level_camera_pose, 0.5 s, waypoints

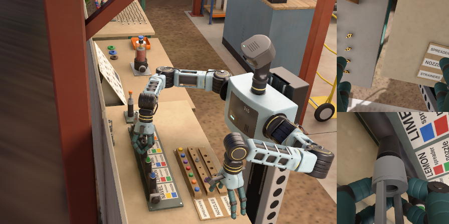R -62 1091 1392, -6 94 -32, 97 -2 -25, 0, tips 18 -6 126, 19 -1 122, -19 4 127, -19 -6 127. L 237 953 971, 0 100 1, -45 0 89, 112, tips 19 66 131, 19 -66 131, -19 -66 131, -19 66 131. Base. Camera 2076, 2 54 84, 100 -5 0
R484773598494594468597498475000t500500500i500500500m500500500r500500500 L559738493500600501455500589112t500500500i500500500m500500500r500500500 B500500500

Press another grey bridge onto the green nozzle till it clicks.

R484775601494594468597497474007t501489505i500507508m500500505r500501504 L559738494500600500455500589112 B500500499
